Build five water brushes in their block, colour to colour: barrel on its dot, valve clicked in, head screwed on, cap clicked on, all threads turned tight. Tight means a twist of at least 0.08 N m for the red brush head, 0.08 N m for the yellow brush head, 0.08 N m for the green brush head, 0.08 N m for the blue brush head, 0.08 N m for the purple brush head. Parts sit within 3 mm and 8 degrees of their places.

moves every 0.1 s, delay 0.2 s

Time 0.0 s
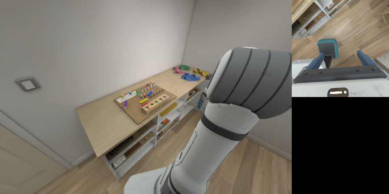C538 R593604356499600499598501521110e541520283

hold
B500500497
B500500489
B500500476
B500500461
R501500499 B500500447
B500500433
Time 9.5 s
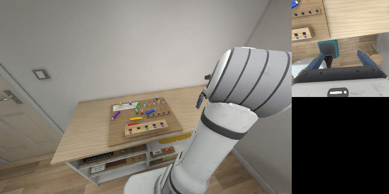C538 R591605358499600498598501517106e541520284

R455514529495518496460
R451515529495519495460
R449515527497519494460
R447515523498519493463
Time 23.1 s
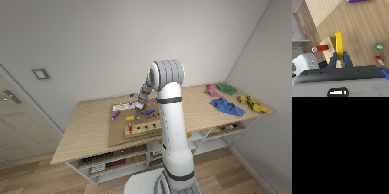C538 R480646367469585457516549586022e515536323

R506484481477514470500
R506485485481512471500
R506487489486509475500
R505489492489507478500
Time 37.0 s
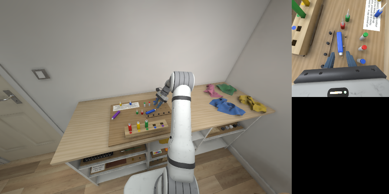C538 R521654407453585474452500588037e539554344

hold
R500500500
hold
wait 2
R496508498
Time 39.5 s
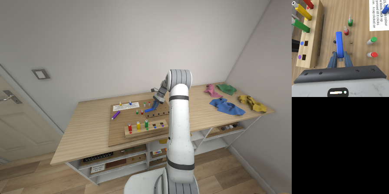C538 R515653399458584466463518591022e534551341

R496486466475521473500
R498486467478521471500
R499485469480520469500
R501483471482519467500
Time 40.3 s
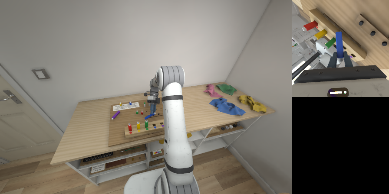C538 R512638370495569428564558551022e523545335

R504486482494513466500
R503491486496510470500
R503496489497508476500
R502503494499505484500
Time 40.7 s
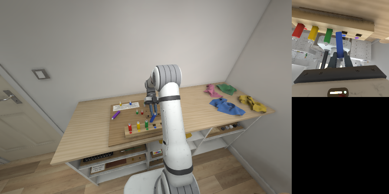C538 R514631361514558420593520530022e519543333

R501507497500502492500
R500506498500501497500
R500503499
hold
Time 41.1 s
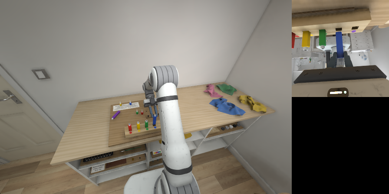C538 R515632358521553418597500524022e517544334

R501500500500500500500
hold
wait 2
R500502500
R500506500499500499500
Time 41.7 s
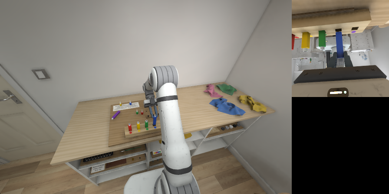C538 R515633358520553418597500524022e517545334

R500510500
R500512500
R500514500
R500515500
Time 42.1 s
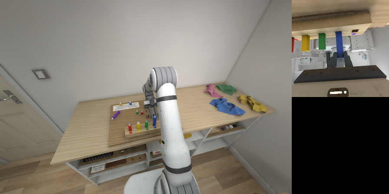C538 R515636358521552417597499524022e516546335

R500514500
R500513500
R500508500
hold
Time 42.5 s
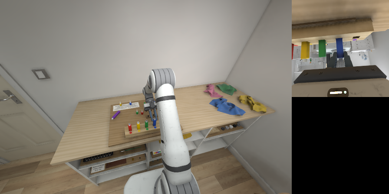C538 R515642358521552417597499524022e516549338

hold
R500500499500500500511
hold
hold
hold
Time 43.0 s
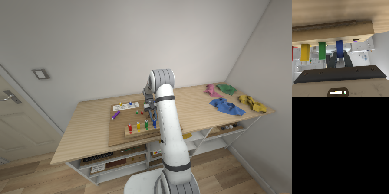C538 R515644358521552417597499524022e516550339

R500498502500500500504
R498492508
R494487515503500498500
R481491524513499489500
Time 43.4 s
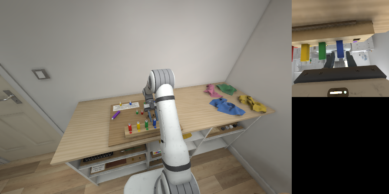C538 R515643358521552417597499524036e516550339

R467499529525499479500
R455509528534500476500
R450515525539502478500
R445514522541504484500
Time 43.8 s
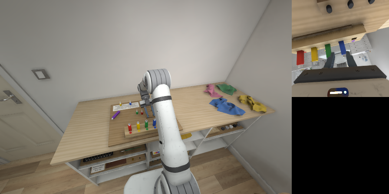C538 R507640368531563429595479523037e509549337

R440512520541504490500
R437508516539504497500
R436504513536505503500
R435500508533505507500
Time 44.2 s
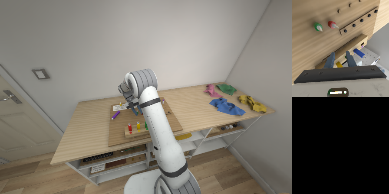C538 R487646377547581465586450500037e494546328

R434499504530504511500
R434499499526504514500
R436500496522504516500
R443506497518503516500
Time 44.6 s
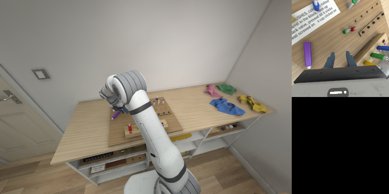C538 R455647382540591512588465467037e485543317

R454512498514502514500
R473516501508501509500
R491516504503500504500
R500510504
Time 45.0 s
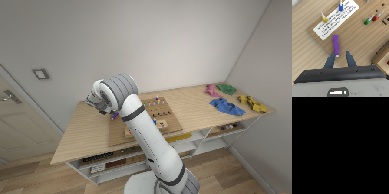C538 R431649381522591536590495457037e478544310

R501504502
hold
hold
hold
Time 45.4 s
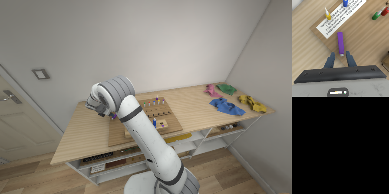C538 R428654382519591538590500457037e476546311

R502505501
R503511504500499500500
R505517506
R505519507
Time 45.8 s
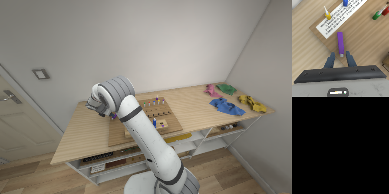C538 R429655382519591538590500457037e476546312

R504517506500499501500
R504513504500499501481
R503507503
hold
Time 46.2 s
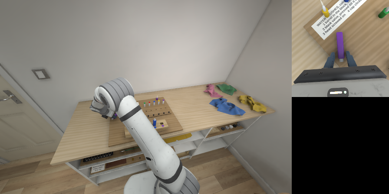C538 R431663385517591538591500458037e474549315

hold
hold
hold
R500500500
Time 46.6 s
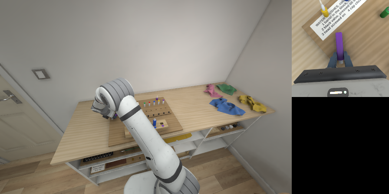C538 R431664386517591538591500458022e474550316

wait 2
R500489500
R503476500500500499500
R517466502497500495500
R533462505494500491500
R547468507490499488500
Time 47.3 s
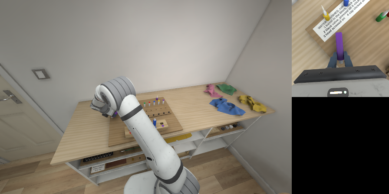C538 R433658386518591538591499458022e476548315

R558477506486498485500
R563484503482498485500
R564486499480498486500
R564487494478498487500
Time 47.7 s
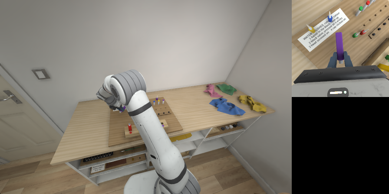C538 R454645389535591523589475463022e485542315

R564488490475497489500
R563487486472497492500
R562486483469498495500
R559485478466498499500
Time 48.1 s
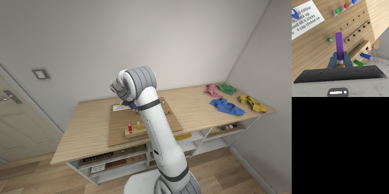C538 R482640386549587493585451480022e494541321

R558485475464498503500
R556484472462499508500
R553484470461500513500
R547486471462501518500
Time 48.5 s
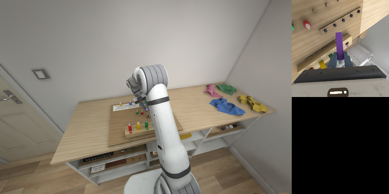C538 R507633376549574454586450509022e505541327

R540490474465502521500
R530502480473503520500
R521513487481503516500
R511516493490502509500
